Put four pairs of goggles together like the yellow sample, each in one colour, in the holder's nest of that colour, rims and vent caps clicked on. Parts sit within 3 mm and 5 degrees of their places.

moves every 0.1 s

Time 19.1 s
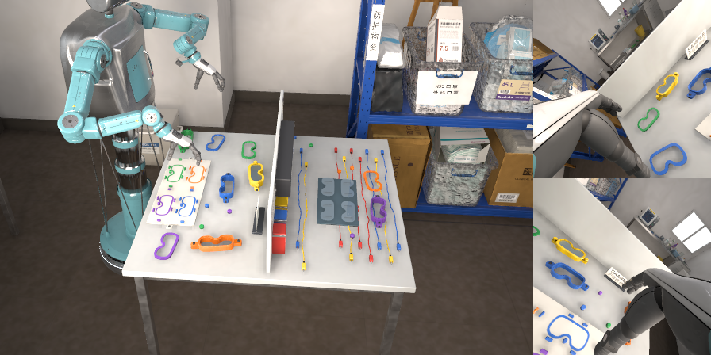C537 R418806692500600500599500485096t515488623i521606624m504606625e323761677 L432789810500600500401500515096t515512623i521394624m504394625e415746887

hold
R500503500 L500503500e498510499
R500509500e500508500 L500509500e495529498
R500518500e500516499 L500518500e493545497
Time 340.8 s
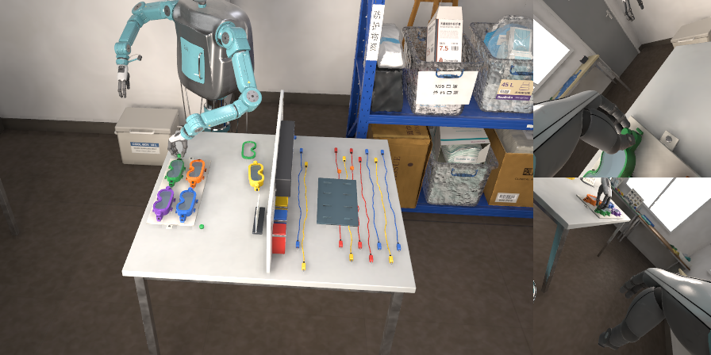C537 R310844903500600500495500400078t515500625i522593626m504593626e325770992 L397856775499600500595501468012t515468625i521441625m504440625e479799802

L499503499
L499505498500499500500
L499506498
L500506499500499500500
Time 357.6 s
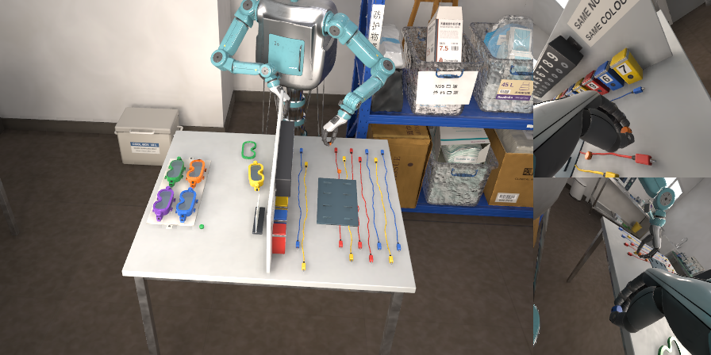C537 R516848864497600498570501428012t516533624i521560625m504560625e438803914 L571854804501600500588500548012t515465624i521438625m504438625e638792867

R457493539503489497500 L463493553500526501500t499492498
R454495535502490498500 L464493553501525500500
R451497532501491499500 L464493553501525500500e495506499
R449498530501491499500 L463493553501525500500e491511498
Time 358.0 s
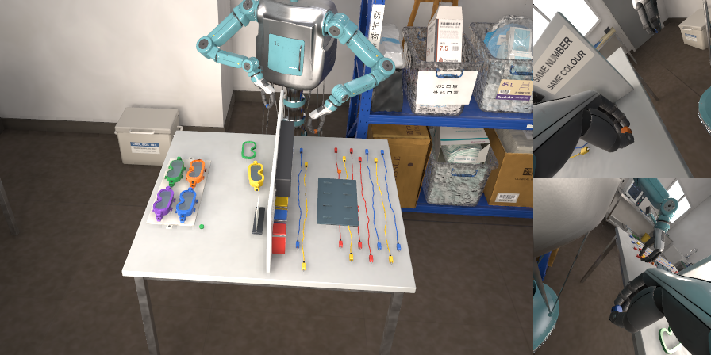C537 R496847878499600499579500439012t516533624i521560625m504560625e419793929 L556851826500600500599500514012t515465625i521438625m504438625e639792867

R450499527501492500500 L463493553501525501500e487514497
R454500524501493500500 L464493552500525500500
R463500519501494500500 L465493551500524500500
R473500513501495500500t500505499i500496499 L466493548501523500500
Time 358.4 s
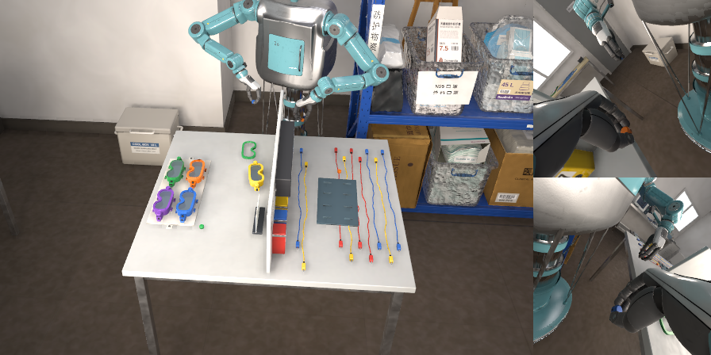C537 R479846887500600500585500447012t516533624i521560625m504560625e407779944 L541848848500600499598499479012t515465625i521438625m504438625e632798866

R484500508500497500500t500504499i500497499 L472494540501520500500
R493501503 L480496529501514500500
L488498518500508501500
R500500500 L495499508
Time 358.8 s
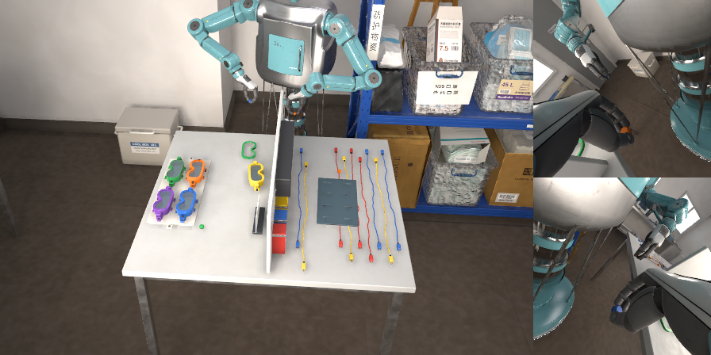C537 R476846889500600500586500448012t515533624i521560625m504560625e406776947 L534846859500600499592500462012t515465625i521438625m504438625e624804864

L499500502501501500500
L500500500
hold
B500499500
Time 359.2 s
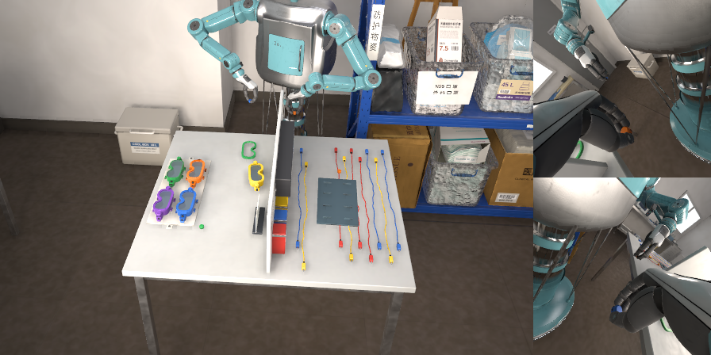C537 R476846889500600500586500448012t515533624i521560625m504560625e406776947 L534846859500600500592500461012t515465625i521438625m504438625e623804864

B501493497
B501481493
B502467488
B503456484
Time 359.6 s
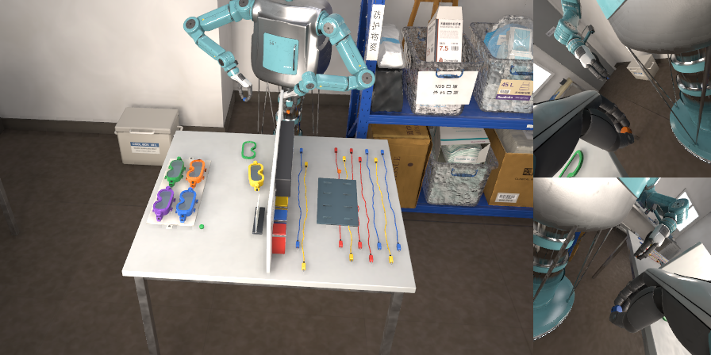C537 R466846894500600500584500446012t515533624i521560625m504560625e399776953 L523846863500600500591500459012t515465625i521438625m504438625e615804865

B504447481
B504441479
B504438478
B504439478
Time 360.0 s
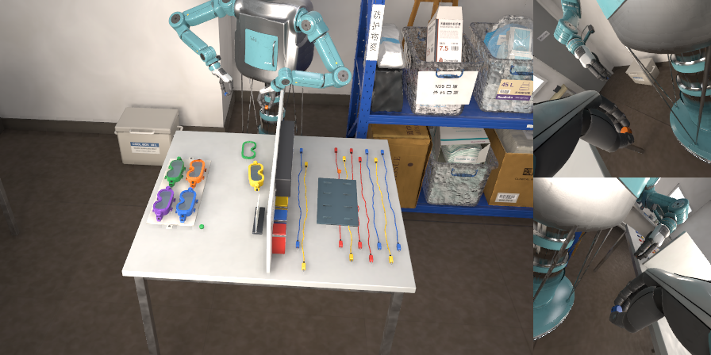C537 R440846909500600500581500441012t515533624i521560625m504560625e378776971 L494846875500600500588500453012t515465625i521438625m504438625e588804870

B504443479
B503450482
L501500499 B502459485
B502471489
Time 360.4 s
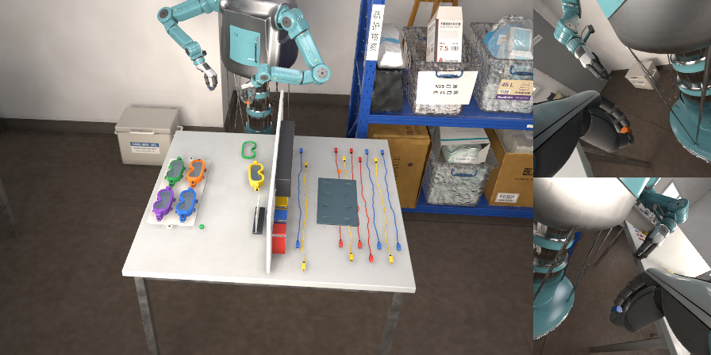C537 R420846923500600499577500437012t515533624i521560625m504560625e360776989 L472846885501600500586500449012t515465625i521438625m504438625e564804876

B501484494
Lt501492498 B502494497
B509493495
B518484490
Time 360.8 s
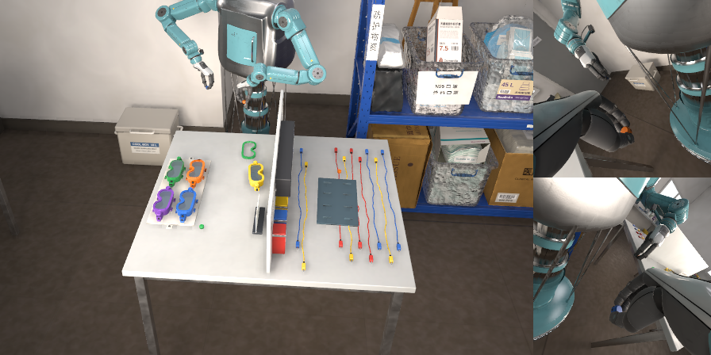C537 R415846924499600500576500435012t515533624i521560625m504560625e355776993 L467846886500600500585500447012t515465625i521438625m504438625e557804877

B527473484
B535465480
B540459476
B543457475
